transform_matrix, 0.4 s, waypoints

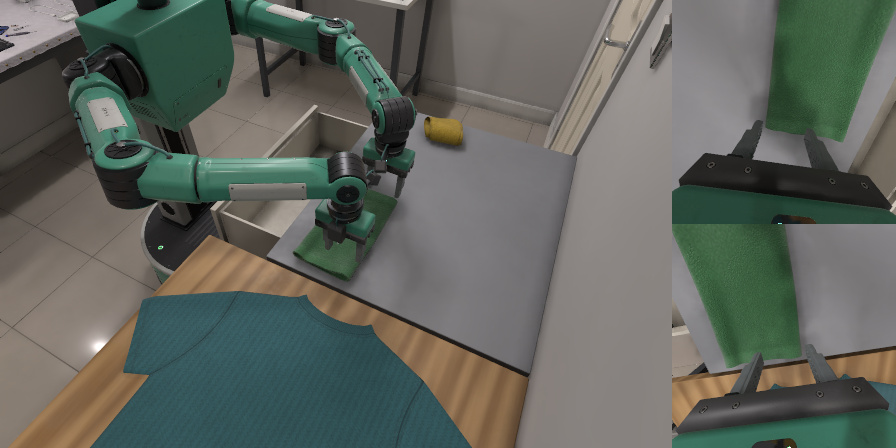R 741 -276 830, -1 1 -100, 100 0 -1, 62. L 739 -53 826, -1 1 -100, -100 1 1, 61. Base. Camera 981 -764 1531, -31 58 -75, 88 47 0
right matrix: 0.000 1.000 -0.008 0.741 1.000 0.000 0.008 -0.276 0.008 -0.008 -1.000 0.830; gripper: 0.062
left matrix: -0.006 -1.000 -0.011 0.739 -1.000 0.006 0.011 -0.053 -0.010 0.012 -1.000 0.826; gripper: 0.061
base: 0.000 0.000 0.000

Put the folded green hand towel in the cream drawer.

right matrix: 0.001 0.998 -0.063 0.737 1.000 -0.001 0.004 -0.283 0.004 -0.063 -0.998 0.800; gripper: 0.076
left matrix: 0.000 -0.998 -0.063 0.735 -1.000 0.000 -0.002 -0.051 0.002 0.063 -0.998 0.801; gripper: 0.075
